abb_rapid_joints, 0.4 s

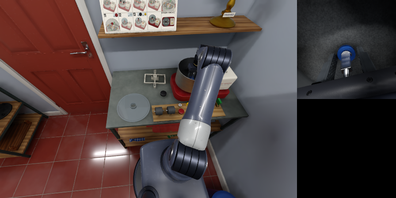R joints 25 63 47 0 70 -24, 621 -261 138, 1 0 -100, 2 100 1, 44. Torso joints 539. Base. Camera 13 145 773, 57 -6 -82, -11 -99 0
MoveAbsJ [25.2,63.1,46.9,0.5,69.7,-23.9], vmax, fine, tool0;
g_MoveTo 43.7;
Set_torso [538.5];
Set_base [0.0,0.0,0.0];

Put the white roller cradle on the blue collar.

MoveAbsJ [25.1,61.5,46.4,0.5,71.8,-23.8], vmax, fine, tool0;
